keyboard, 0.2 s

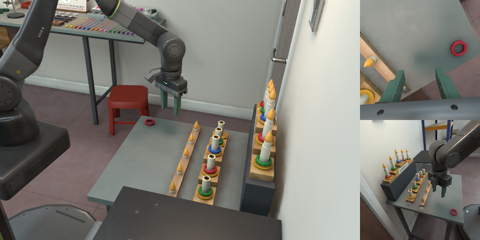R -13 575 961, 1 100 0, -72 0 70, 50. Base. Camera 680, 2 54 84, 100 -4 0

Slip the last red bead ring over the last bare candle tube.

> a36 f18 w26
